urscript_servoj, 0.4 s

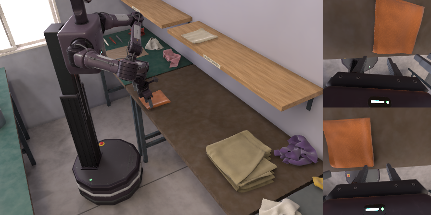R joints 88 29 -118 114 -57 -21 140, 387 -67 61, 16 9 -98, 51 -86 0, 55. L joints 74 46 -110 129 -55 -32 12, 294 85 61, 10 -22 -97, 47 -85 24, 60. Torso joints 766. Base. Camera 621 -1616 1176, -8 80 -59, 100 5 -7
servoj([1.5333, 0.5000, -2.0565, 1.9864, -0.9934, -0.3727, 2.4455]) # right
rq_move(128) # right
servoj([1.2900, 0.7981, -1.9275, 2.2533, -0.9665, -0.5499, 0.2020]) # left
rq_move(116) # left
set_torso([0.766])
set_base([0.000, 0.000, 0.0000])

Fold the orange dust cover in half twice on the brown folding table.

servoj([1.5676, 0.5500, -2.0647, 2.1697, -0.9842, -0.5312, 2.4458]) # right
set_base([0.000, 0.000, 0.0005])
